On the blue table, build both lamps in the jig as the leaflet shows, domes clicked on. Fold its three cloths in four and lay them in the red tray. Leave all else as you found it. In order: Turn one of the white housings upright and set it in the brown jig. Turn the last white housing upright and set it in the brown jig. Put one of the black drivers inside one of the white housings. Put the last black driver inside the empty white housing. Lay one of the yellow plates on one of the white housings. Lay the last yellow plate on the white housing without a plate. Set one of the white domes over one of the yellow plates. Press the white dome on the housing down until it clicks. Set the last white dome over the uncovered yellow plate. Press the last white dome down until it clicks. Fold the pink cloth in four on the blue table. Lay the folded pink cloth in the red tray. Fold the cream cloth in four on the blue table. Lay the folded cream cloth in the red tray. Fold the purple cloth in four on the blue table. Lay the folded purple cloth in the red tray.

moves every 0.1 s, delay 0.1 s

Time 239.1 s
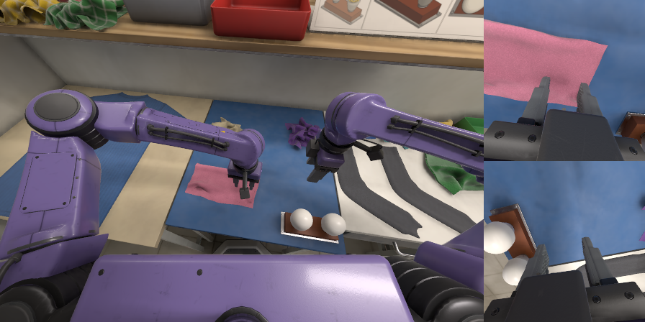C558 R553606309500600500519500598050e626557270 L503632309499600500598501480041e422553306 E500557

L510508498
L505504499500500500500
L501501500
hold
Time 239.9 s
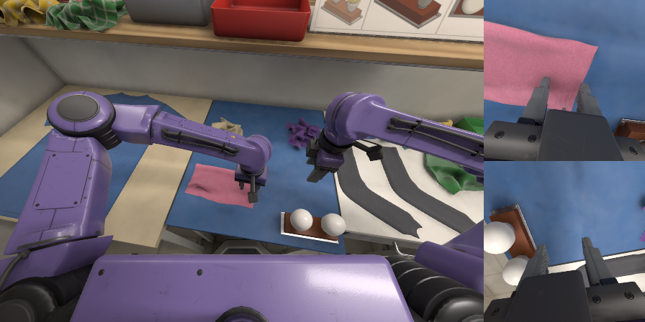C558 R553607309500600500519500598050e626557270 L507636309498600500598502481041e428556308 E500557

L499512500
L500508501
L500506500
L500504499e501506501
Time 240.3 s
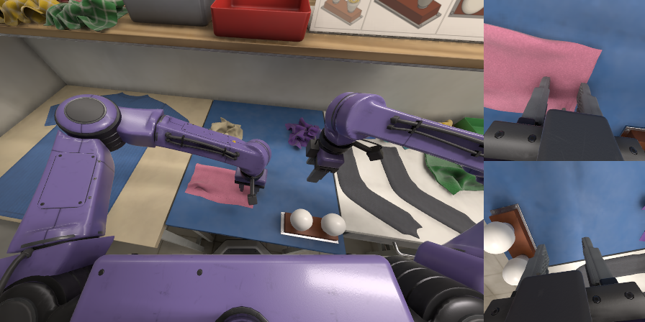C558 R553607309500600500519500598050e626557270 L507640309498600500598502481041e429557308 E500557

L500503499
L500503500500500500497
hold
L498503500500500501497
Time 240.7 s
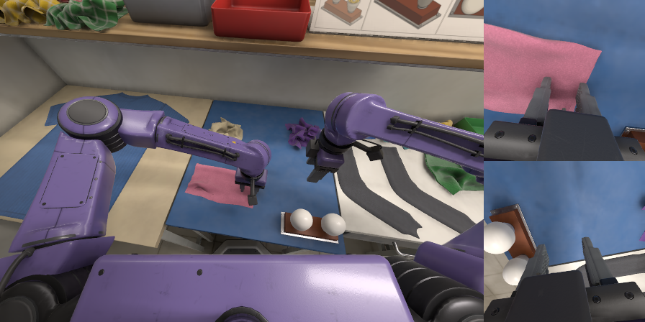C558 R553607309500600500519500598050e626557270 L507640309499600501598501481038e428558309 E500557

L497503500
L495503500500500501497
L495503501
L495503501500500501497
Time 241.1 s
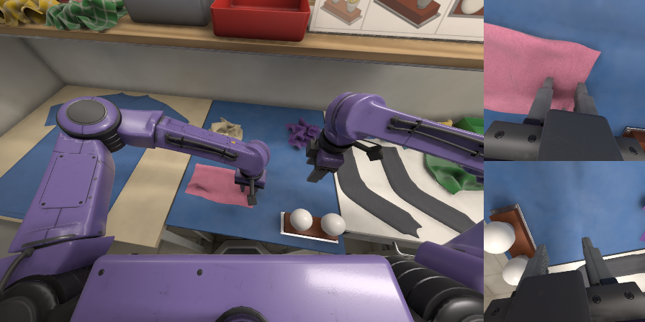C558 R553607309500600500519500598050e626557270 L506640309499600501598501481033e427558309 E500557

L496503501
L496503501500500501497
hold
hold
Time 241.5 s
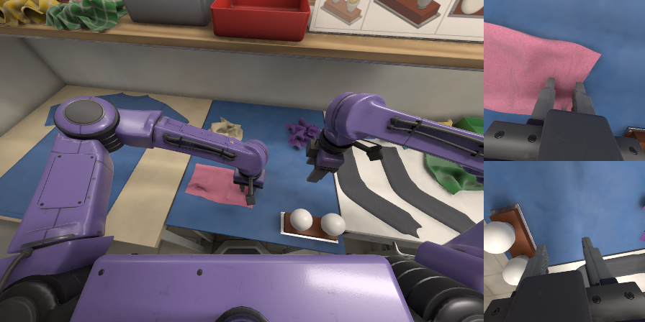C558 R553607309500600500519500598050e626557270 L506640309499600501598501481028e427558308 E500557

hold
hold
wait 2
L499500501500500500500
L499498501499500499500
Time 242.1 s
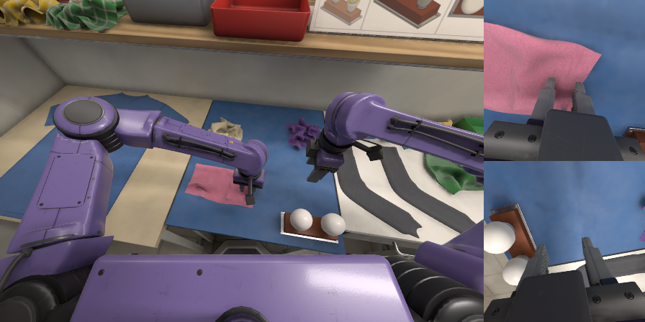C558 R553607309500600500519500598050e626557270 L506640309499600501598501481027e427558308 E500557

L499496501
L498495501500500499519
L496495501
L495497502
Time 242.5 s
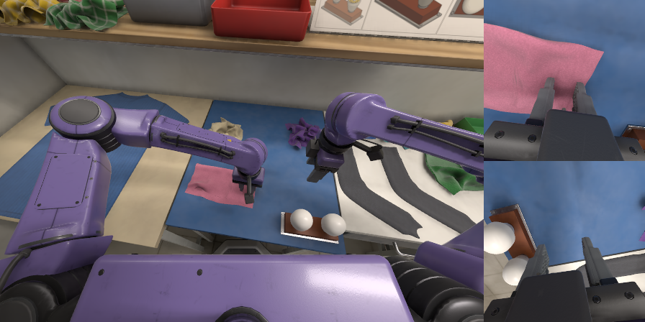C558 R553606309500600500519500598050e626557270 L505639309500600500598500481046e425557308 E500557

L496500501
hold
L500503500
L500504500
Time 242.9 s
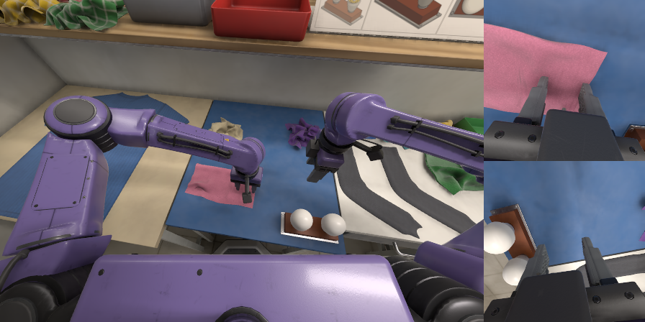C558 R553606309500600500519500598050e626557270 L504639309500600500598500481046e424557308 E500557

L500506500
L500506500
L500505500e501506501
L500505500
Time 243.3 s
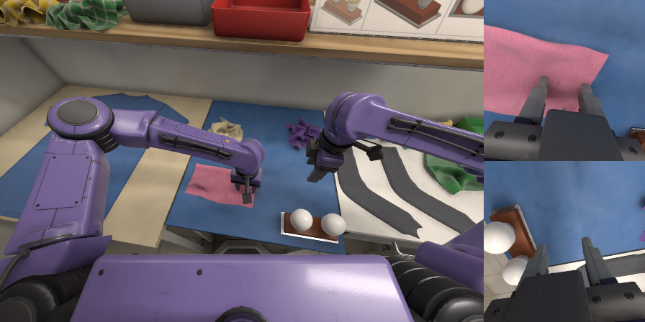C558 R553606309500600500519500598050e626557270 L504640310500600500598500481046e425558308 E500557

hold
L499505500499500501494
hold
L497505500500500501496
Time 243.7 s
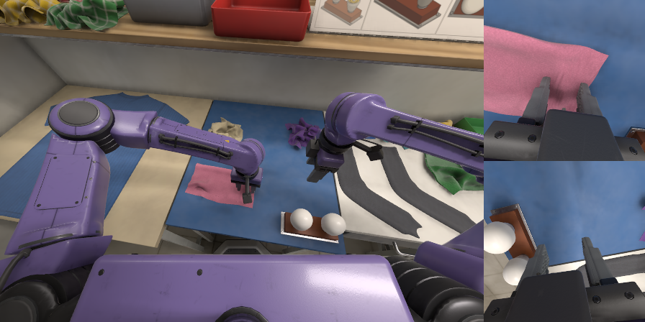C558 R553606310500600500519500598050e626557270 L504640310500600500598500481041e424559308 E500557

L496505501
L495505501500500501495
L495505501
L495505501
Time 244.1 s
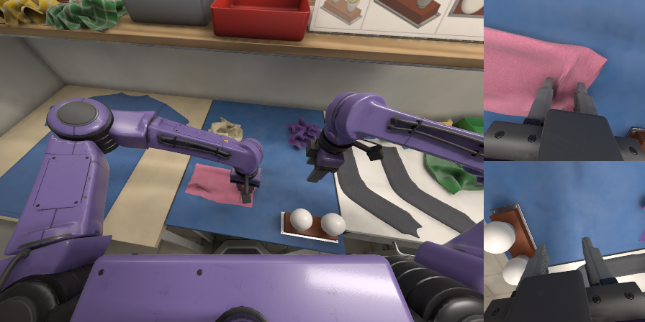C558 R553606310500600500519500598050e626557270 L504640310501600500598499481033e424559308 E500557

hold
hold
hold
hold
L495505501500500501495
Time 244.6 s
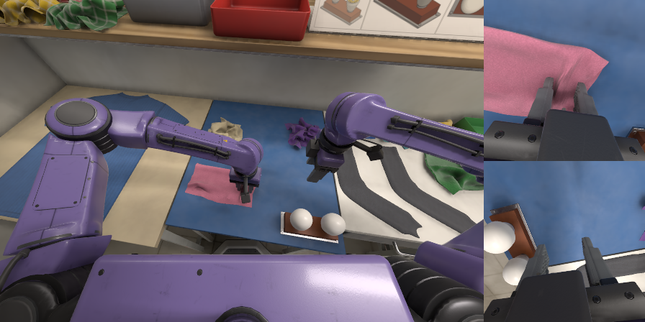C558 R553606310500600500519500598050e626557270 L503640310501600500598499481032e423559308 E500557

L494505501
L493505501500500501494
L494505501
hold
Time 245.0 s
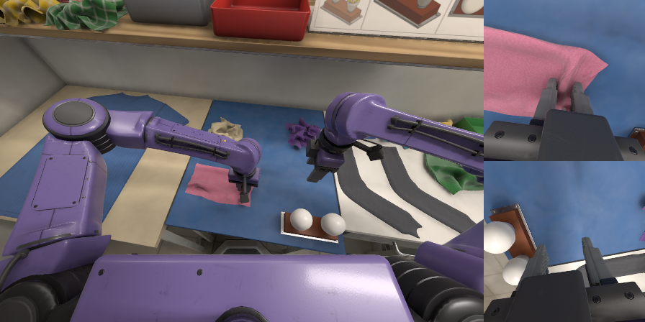C558 R553606309500600500519500598050e626557270 L502640310501600500598499481023e422558308 E500557

L496504501
L498502501
L499498501
L500495500500500501503
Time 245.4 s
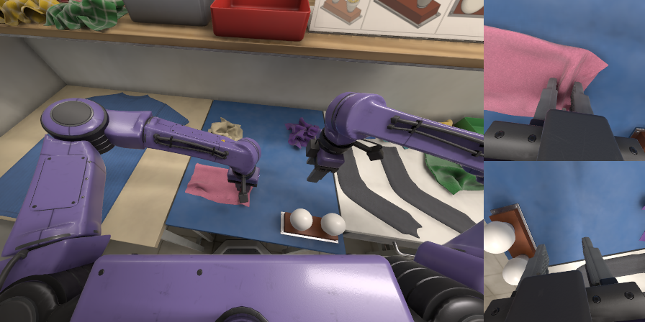C558 R553606309500600500519500598050e626557270 L502640310500600500598500481023e422558307 E500557

L501491500500500501513
L503492499e501498500
L504495499500500500509
L506498499
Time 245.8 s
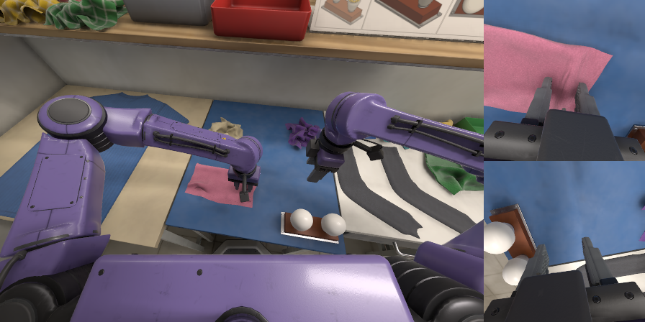C558 R553606309500600500519500598050e626557270 L502637310499600500598501481045e423557307 E500557

L506500499
hold
L502500499
hold
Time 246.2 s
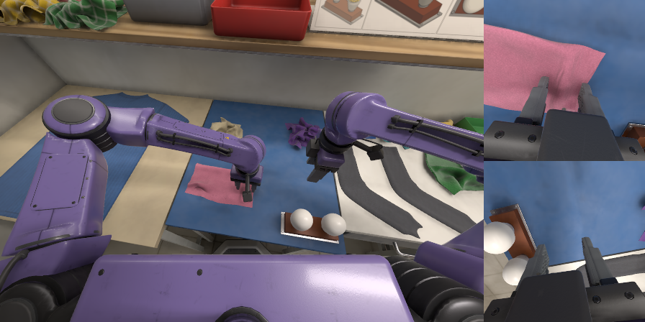C558 R553606309500600500519500598050e626557270 L504637309500600500598500481045e424557307 E500557

hold
L502501499500500501510
L503501499
L503503499
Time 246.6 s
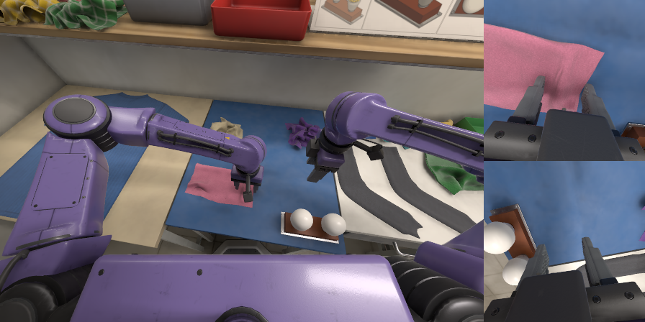C558 R553606309500600500519500598050e626557270 L505637309499600500598501481055e426557308 E500557

L502504499501500501500
L500506500
L500506500
L500506500
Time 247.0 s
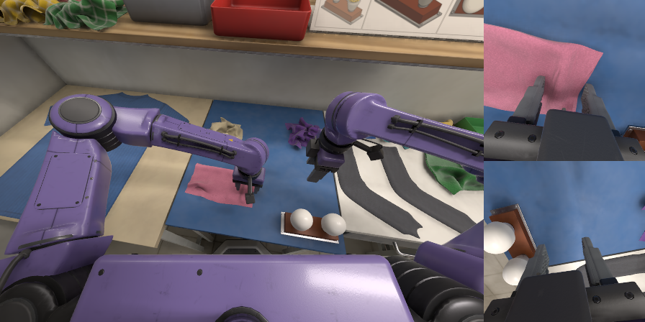C558 R553606309500600500519500598050e626557270 L505639309498600501598502481055e427557308 E500557

L500505499
L500505500
L500505500500500500495
L499505500
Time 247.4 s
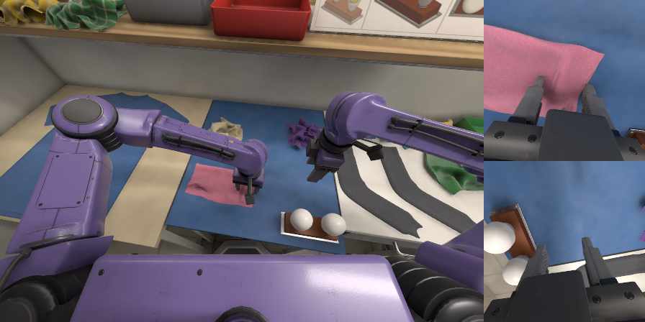C558 R553606309500600500519500598050e626557270 L505640309498600501598502481055e427557308 E500557

L497505500499500500495
L496504501
L495504501499500501496
L495504501
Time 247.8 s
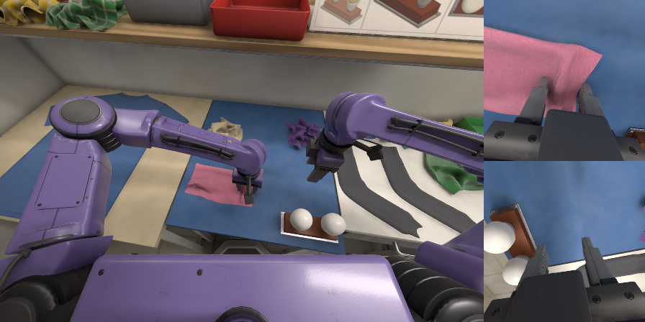C558 R553606309500600500519500598050e626557270 L505640309499600500598501481042e426558308 E500557

L495504501500500501496
L495504501
L495504501500500501496
L495504501
